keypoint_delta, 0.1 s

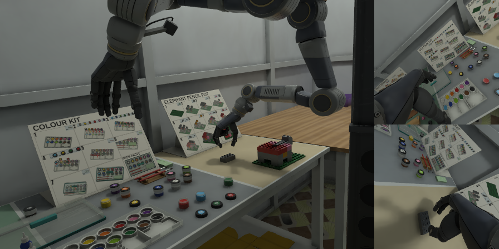R 139 348 1172, 0 100 5, -100 0 5, 37, tips 15 22 124, 23 74 125, 6 74 125, -10 40 65, -22 39 59. L -149 92 629, 0 100 0, 66 0 -75, 96, tips 15 12 123, 21 -106 124, 4 -106 125, -13 -107 122, -28 -104 102. Base. Camera 422, -2 21 98, 100 9 0

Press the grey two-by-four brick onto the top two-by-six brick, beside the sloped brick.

R499501502507499483496499511t500495500i501503500m500503500r500500501l501500500 L500500500t500500500 B500500500
